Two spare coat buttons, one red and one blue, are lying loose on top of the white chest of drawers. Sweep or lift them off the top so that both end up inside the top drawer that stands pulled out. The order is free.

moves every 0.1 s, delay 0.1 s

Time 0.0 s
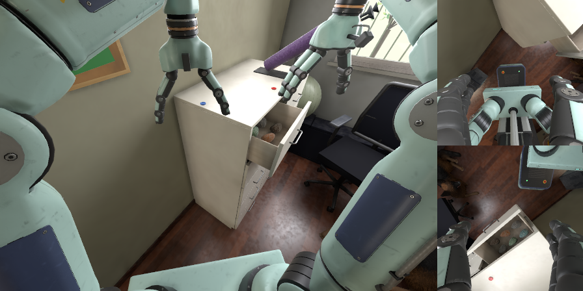C543 R571553367500600500401500485152t500408677i515590678m485590678e572527290 L482560349500600500599500515152t500592677i515409678m485409678e440527279

hold
R500498500 L500498500
R500493500e500493500 L500493500e500493500
R500486500e501485499 L500486500e499485500
R500479499e500479500 L500479499e500479500
R500474499e498479503 L500474499e502479501
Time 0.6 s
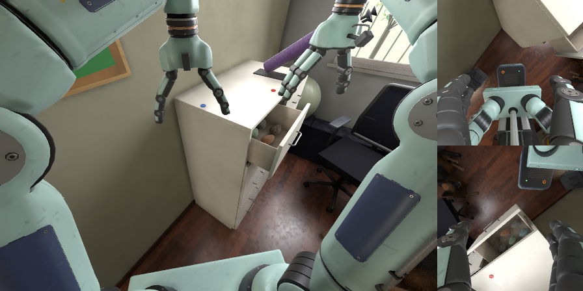C543 R571553367500600500401500485152t500408677i515590678m485590678e572529290 L482560349500600500599500515152t500592677i515409678m485409678e440528279

R500473500e497479504 L500473500e503479502
R500477501e498479502 L500477501e502479501
R500480500e500479500 L500480500e500479500
R500480500e500479500 L500480500e500479500
R500479500e500479500 L499479500e499479500
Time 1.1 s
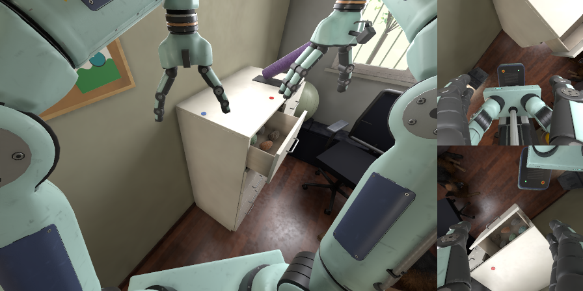C543 R571551367500600500401500485152t500408677i515590678m485590678e571529291 L482559349500600500599500515152t500592677i515409678m485409678e441529280

R499478500e500479500 L500478500e500479500
R500479500e500479500 L500479500e500479500
R500480500e500479500 L500480500e500479500
R500480500e500479500 L500480500e500479500
R500480500e501479499 L500480500e499479499
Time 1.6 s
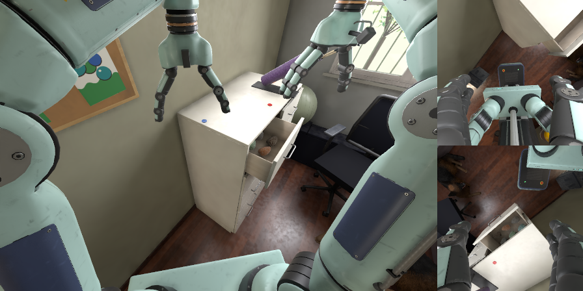C543 R571551367500600500401500485152t500408677i515590678m485590678e571529291 L482559349500600500599500515152t500592677i515409678m485409678e441529280

R500484500e503478497 L500484500e497478498
R500491500e503485496 L500491500e497484498
hold
hold
hold
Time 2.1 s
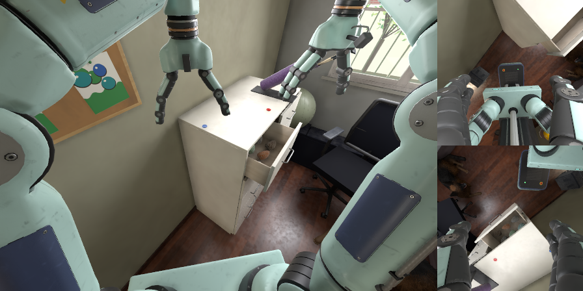C543 R571553367500600500401500485152t500408677i515590678m485590678e572527290 L482561349500600500599500515152t500592677i515409678m485409678e440527279

hold
hold
Rt500507503i500496502m500496502
Rt500535511i500481508m500481508
Rt500576511i500454512m500454512
Rt500608494i500438510m500438510
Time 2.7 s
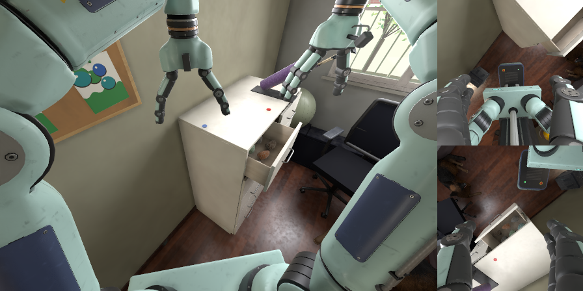C543 R571553367500600500401500485133t500426684i515581682m485581682e572527290 L482560349500600500599500515152t500592677i515409678m485409678e440527279

Rt500606473i500443505m500443505
Rt500570471
Rt500533480
Rm500487499
Rt500520487i500487499
R495503503500501501500t500519486i500488499m500488499
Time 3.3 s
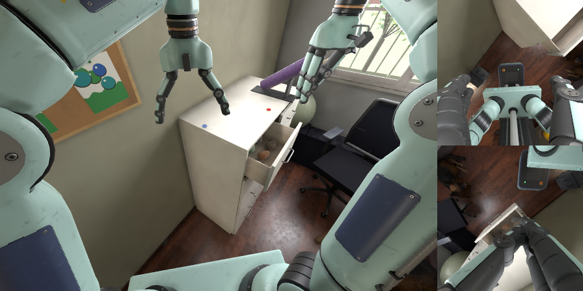C543 R571553367500600500401500485000t500524675i515531692m485531692e572527290 L482560349500600500599500515152t500592677i515409678m485409678e440527279

R487508509500502502500t500518487m500487499
R476514516500504503500t500517487i500485499m500487499
R467519523500505504500t500518485i500485499m500486498 L499500500
R461522526500506506500t500520484i500486498
R460524527500507506500t500520483
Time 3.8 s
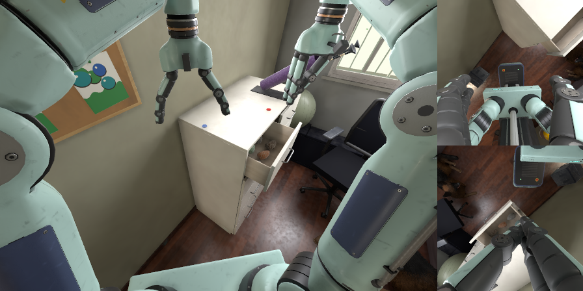C543 R561559374496600500401496490000t500523675i515530692m485530692e569528294 L482560349500600500599500515152t500592677i515409678m485409678e440527279

R460525527501507506500i500486498m500491499
R460525528501507507500
R460525528501507507500t500521482i500487499
R460526527501508507500t500524480i500488499m500493500
R460527527501508508500t500523479m500492499
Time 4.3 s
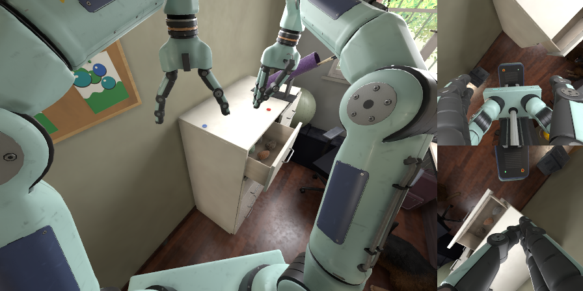C543 R540572389485599501401485503000t500521675i515528692m485528691e562531304 L482560349500600500599500515152t500592677i515409678m485409678e440527279

R460527526501507508500t500524478i500489499m500492499
R460528526501507507500t500519482i500489499m500492499
R460529527501507506500t500519482i500490499
R460529527502506506500t500519481m500494500
R460529527502505505500t500520481i500490499
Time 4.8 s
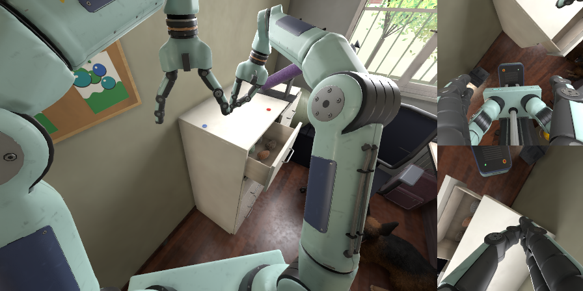C543 R518587403474596504405474516000t500521673i515528692m485528691e554537315 L482560349500600500599500515152t500592677i515409678m485409678e440527279

R461529526502505505500t500519482m500494500
R461530526502505505500t500520482m500492499
R461531526502505505500m500490499
R462532526502505504500m500488499
R463532525503505504500e479518517
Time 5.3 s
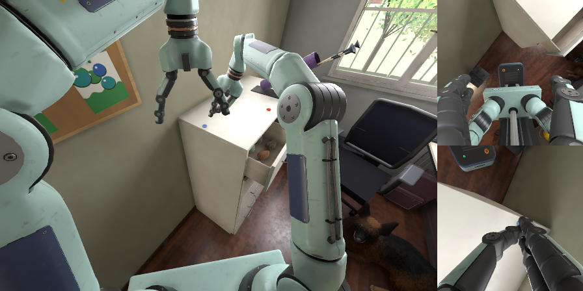C543 R497603417466594508409465524000t500520673i515527692m485528692e544545326 L482560349500600500599500515152t500592677i515409678m485409678e440527279

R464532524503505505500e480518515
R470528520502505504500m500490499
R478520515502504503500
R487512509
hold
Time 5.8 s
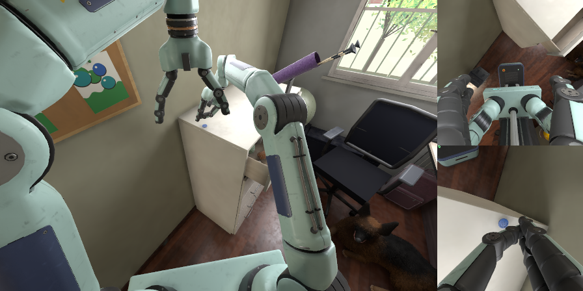C543 R480618428461591513414459531000t500521673i515527692m485528692e535555334 L482560349500600500599500515152t500592677i515409678m485409678e440527279

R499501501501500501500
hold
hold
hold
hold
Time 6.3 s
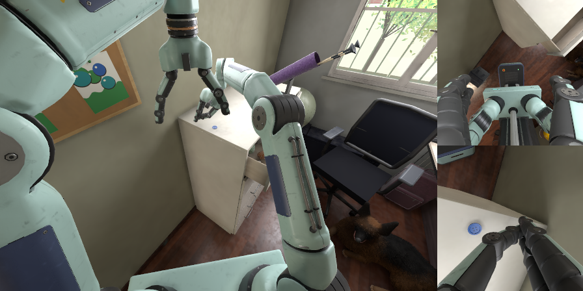C543 R479619429460591515415458531000t500521673i515527692m485528692e534555335 L482560349500600500599500515152t500592677i515409678m485409678e440527279

hold
R507500498
R515499497
R522499496
R524499495
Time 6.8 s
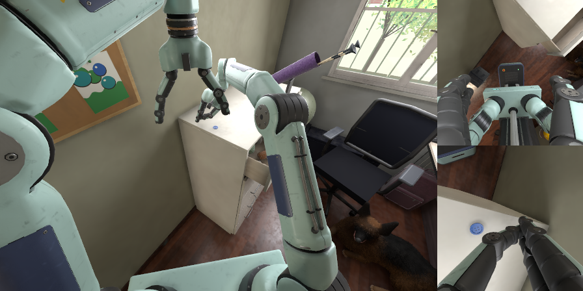C543 R482619429460591515415458531000t500521673i515527692m485528692e537554334 L482560349500600500599500515152t500592677i515409678m485409678e440527279

R520500496
R514499497
R508500499
L500500500
hold
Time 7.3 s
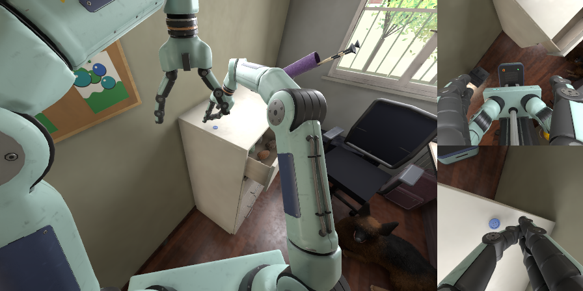C543 R491619427460591515415458531000t500521673i515527692m485528692e543550331 L482560349500600500599500515152t500592677i515409678m485409678e440527279

hold
R505508498t500521482
R511517497
R516521496
R518518495
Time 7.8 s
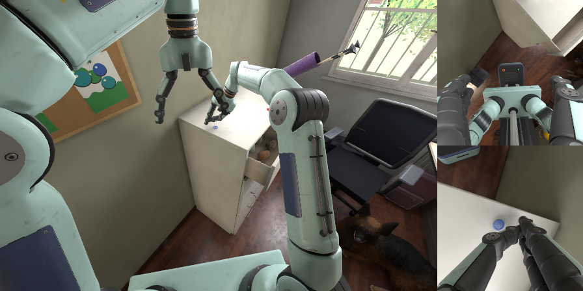C543 R493623426461591515415458531000t500521673i515527692m485528692e544550331 L482560349500600500599500515152t500592677i515409678m485409678e440527279

R525510492
R532503488
R540500485
R543501484499500500500
R544501485
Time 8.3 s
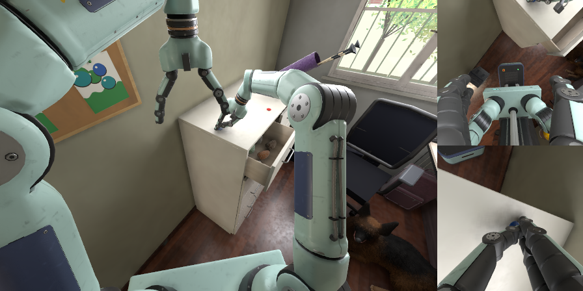C543 R510627420460590515415457531000t500521673i515527692m485528692e557544325 L482560349500600500599500515152t500592677i515409678m485409678e440527279

R543500485
R544500484e519490485
R544500484
R543500484
R543501485
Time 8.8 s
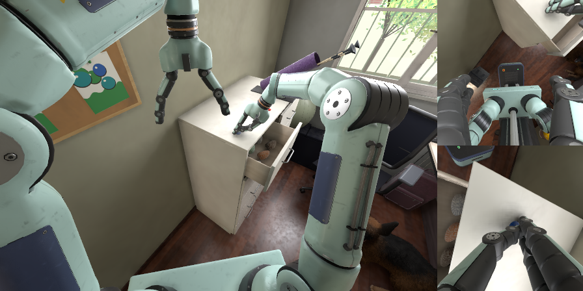C543 R531628413460590515415457531000t500521673i515527692m485528692e566540318 L482561349500600500599500515152t500592677i515409678m485409678e440527279

R542500485
R540500485
R534500488
R527501490
R524500491
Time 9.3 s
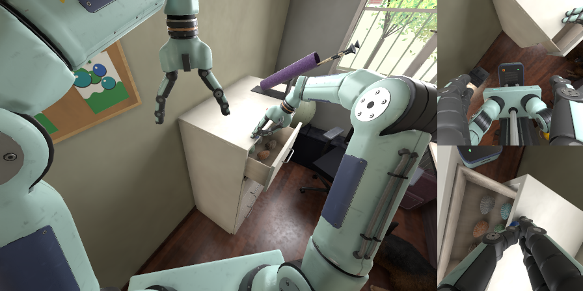C543 R553628405460590515415457531000t500521673i515527692m485528692e576538311 L482560349500600500599500515152t500592677i515409678m485409678e440527279

R524497492
R520493493
R515489495
R507492497
R502497499
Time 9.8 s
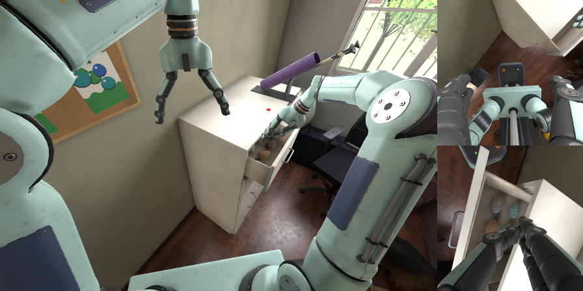C543 R564625401460591514415458531000t500521673i515527692m485528692e580537307 L482560349500600500599500515152t500592677i515409678m485409678e440527279

hold
hold
hold
R502496508500504501500
R504492519501509501500
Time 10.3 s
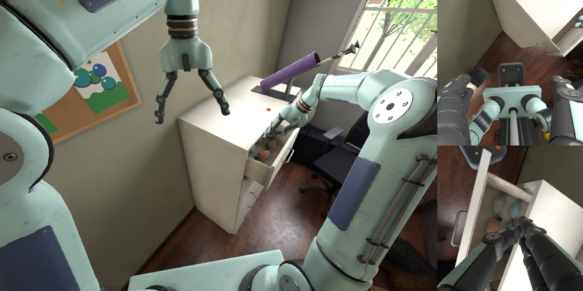C543 R565625401460591514415458531000t500521673i515527692m485528692e580537306 L482560349500600500599500515152t500592677i515409678m485409678e440527279

R508490531501514502500
R510489540502516503500
R511491545502517502500
R510493547502517502500
R508496543503517502500e490514522
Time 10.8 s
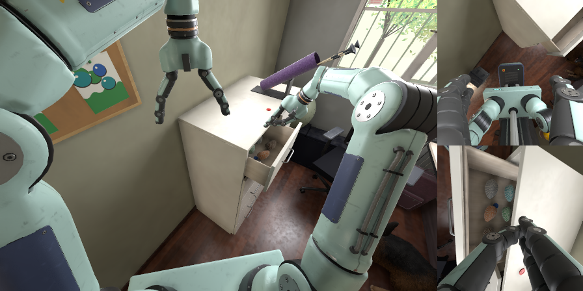C543 R569620418462589525426454550000t500521673i515527692m485528692e578541315 L482560349500600500599500515152t500592677i515409678m485409678e440527279

R507498536503518502500
R505498531504518502500
R504499529504519501500
R503501529504519501500
R503501530504519501500
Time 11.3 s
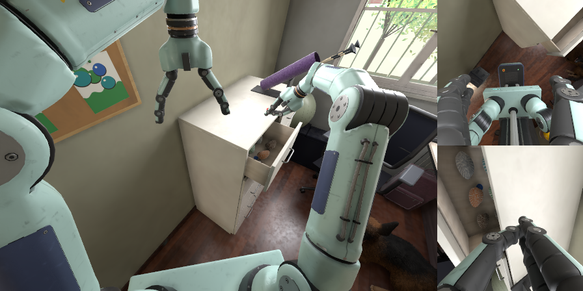C543 R573618437469586540447450568000t500521673i515527692m485528692e574546324 L482560349500600500599500515152t500592677i515409678m485409678e440527279

R503502531504520501500
R503502532504520501500
R503502535504519501500
R503503536504519501500
R504504536504519501500
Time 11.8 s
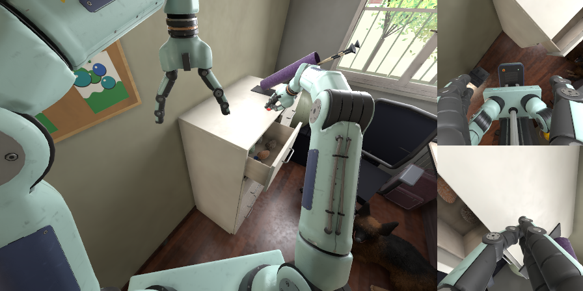C543 R575619455484583553475444579000t500521673i515527692m485528692e567552332 L482560349500600500599500515152t500592677i515409678m485409678e440527279

R503504535504517501500
R502503528503513500500
R501503520502510500500
R500501511
R500500503
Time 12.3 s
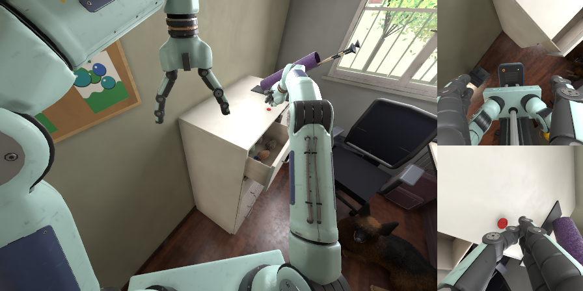C543 R577621471498581559498441581000t500521673i515527692m485528692e559564343 L482560349500600500599500515152t500592677i515409678m485409678e440527279

hold
R500500499501500500500
hold
hold
R500509500
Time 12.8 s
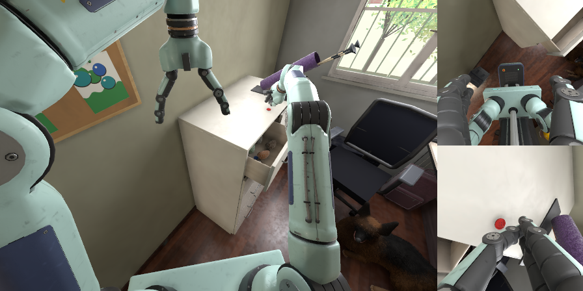C543 R577621472499580560499440580000t500521673i515527692m485528692e559564343 L482560349500600500599500515152t500592677i515409678m485409678e440527279

R500519498
R501521492
R500515485
R500508473
R500502463e498467472
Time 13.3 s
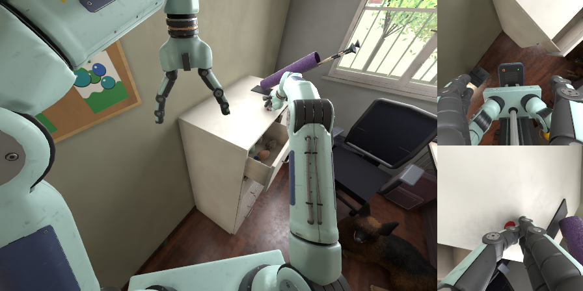C543 R577629468499580560499440580000t500521673i515527692m485528692e559561340 L482560349500600500599500515152t500592677i515409678m485409678e440527279

R500500457e500465467
R501501455
R501501458
R501501462
R502500468
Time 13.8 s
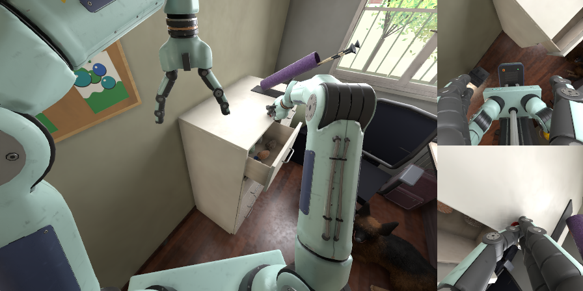C543 R578629447499579561499439579000t500521673i515527692m485528692e561543323 L482560349500600500599500515152t500592677i515409678m485409678e440527279

R504500472
R506499475
R508497477
R508493482
R505490487
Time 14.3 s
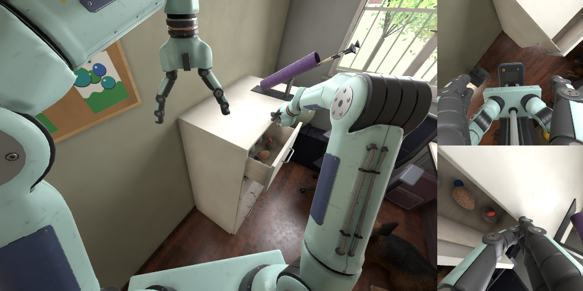C543 R580629432499579561499439579000t500521673i515527692m485528692e565535311 L482560349500600500599500515152t500592677i515409678m485409678e440527279

R502493493
R501497497
hold
hold
R500492495499500500500
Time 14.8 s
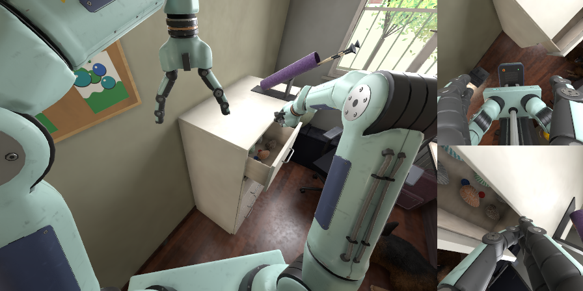C543 R582626428499580560499440580000t500521673i515527692m485528692e566533307 L482560349500600500599500515152t500592677i515409678m485409678e440527279

R501483489497500500500
R502473483496500500500
R502467479496500500500
R501463477495500500500e500489476
R502461476494500500500
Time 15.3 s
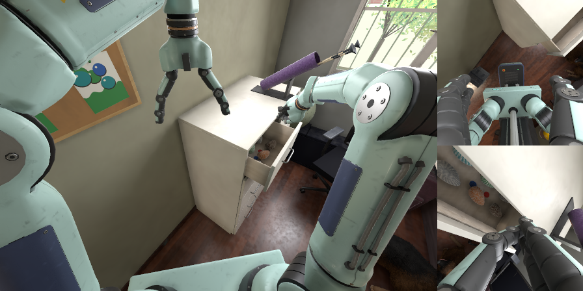C543 R582616422499582557498443582000t500521673i515527692m485528692e567530300 L482560349500600500599500515152t500592677i515409678m485409678e440527279

R501463477494500500500
R502467480495501500500
R502475484496500499500
R501483489497500499500
R500491495
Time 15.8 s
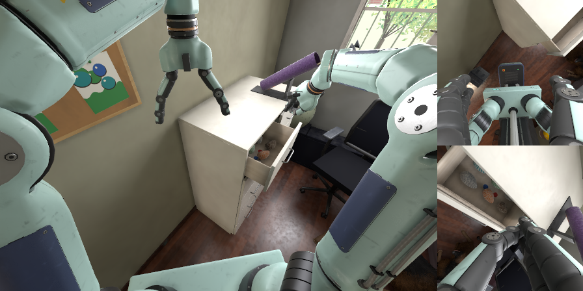C543 R583598410499587550498450587000t500521673i515527692m485528692e570527289 L482560349500600500599500515152t500592677i515409678m485409678e440527279

hold
hold
hold
Rt500519484i500496500m500494500
Rt500507492i500506500m500505500
Rt500474507i500524499m500524499
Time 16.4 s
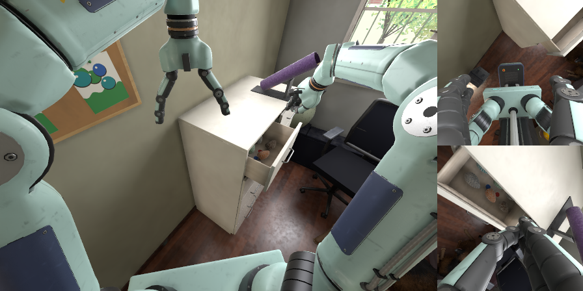C543 R583596409499587548498452587000t500521673i515528692m485528692e570526288 L482560349500600500599500515152t500592677i515409678m485409678e440527279

Rt500431513i500553492m500549494
Rt500392502i500561488m500560488
Rt500414497i500547488m500545489
Rt500444488i500524491
Rt500478493i500517493m500518493
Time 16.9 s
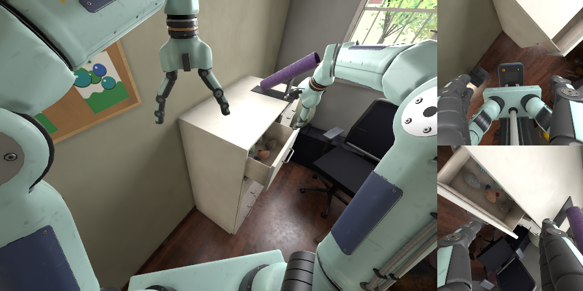C543 R583596409499587548498452587138t500420679i515580684m485580684e570526288 L482560349500600500599500515152t500592677i515409678m485409678e440527279

Rt500491497i500515493m500515493
Rt500498500i500514493
hold
Rt500501501i500506497
hold
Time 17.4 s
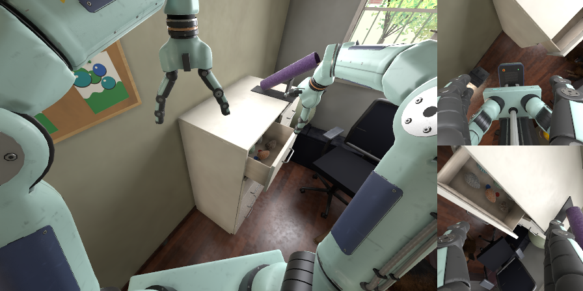C543 R583596409499587548498452587152t500406675i515591680m485590680e570526288 L482560349500600500599500515152t500592677i515409678m485409678e440527279

Rt500501501
hold
Rt500501501i500503497m500505496
hold
Rm500505496
Rm500506496
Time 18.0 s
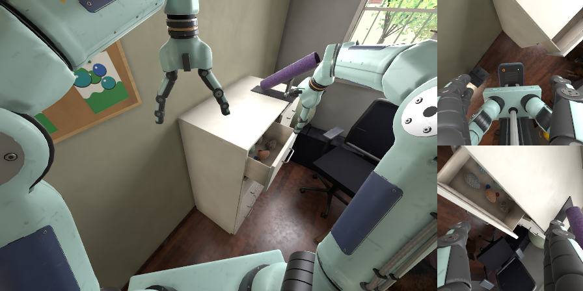C543 R583596409499587548498452587152t500408676i515591680m485590680e570526288 L482560349500600500599500515152t500592677i515409678m485409678e440527279

Ri500506496m500506496
Ri500506496m500506496
Ri500506496m500506496
Ri500506496m500506496
Ri500506496m500506496
